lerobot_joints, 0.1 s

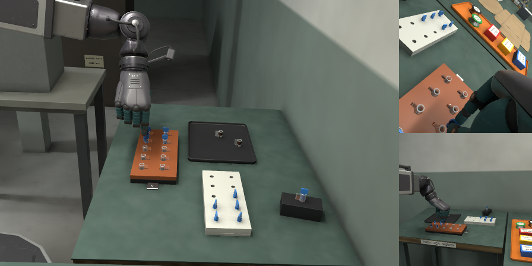R joints 9 80 48 -32 -81 95, 565 -172 77, 1 9 -100, -14 -99 -9, 0, tips 23 38 123, 21 54 120, 6 29 74, -7 27 66, -18 29 66. Torso joints 679. Base. Camera 449 -970 495, 27 84 -46, 96 -28 7
{"j1.pos": 8.6, "j2.pos": 79.8, "j3.pos": 48.1, "j4.pos": -32.5, "j5.pos": -81.0, "j6.pos": 95.0, "grip.pos": 0, "thumb_x.pos": 22.8, "thumb_y.pos": 38.2, "thumb_z.pos": 122.6, "index_x.pos": 21.0, "index_y.pos": 53.5, "index_z.pos": 120.2, "middle_x.pos": 5.5, "middle_y.pos": 28.6, "middle_z.pos": 74.0, "ring_x.pos": -7.5, "ring_y.pos": 26.5, "ring_z.pos": 66.2, "little_x.pos": -18.4, "little_y.pos": 28.8, "little_z.pos": 66.1, "t1.pos": 679.4, "forward.pos": 0.0, "left.pos": 0.0, "turn_left.pos": 0.0}

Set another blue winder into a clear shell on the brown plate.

{"j1.pos": 10.4, "j2.pos": 79.3, "j3.pos": 44.0, "j4.pos": -28.6, "j5.pos": -77.6, "j6.pos": 90.6, "grip.pos": 0, "thumb_x.pos": 22.6, "thumb_y.pos": 41.0, "thumb_z.pos": 121.8, "index_x.pos": 20.4, "index_y.pos": 51.4, "index_z.pos": 119.4, "middle_x.pos": 5.5, "middle_y.pos": 28.5, "middle_z.pos": 73.9, "ring_x.pos": -8.0, "ring_y.pos": 26.5, "ring_z.pos": 67.4, "little_x.pos": -16.2, "little_y.pos": 29.1, "little_z.pos": 64.5, "t1.pos": 679.3, "forward.pos": -0.1, "left.pos": 0.0, "turn_left.pos": 0.0}
